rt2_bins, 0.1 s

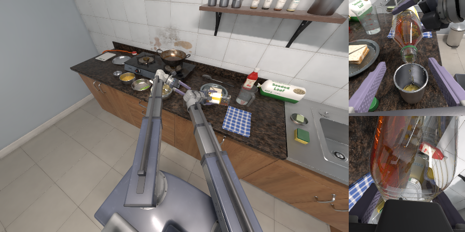R 723 107 1008, 77 -49 -41, 53 13 84, 74. L 689 299 1010, 16 -90 -40, -98 -18 0, 80. Camera 28 40 1564, 56 32 -77, 49 -87 0

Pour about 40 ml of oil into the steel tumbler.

0 128 128 128 128 128 128 29 128 128 128 128 128 128 0
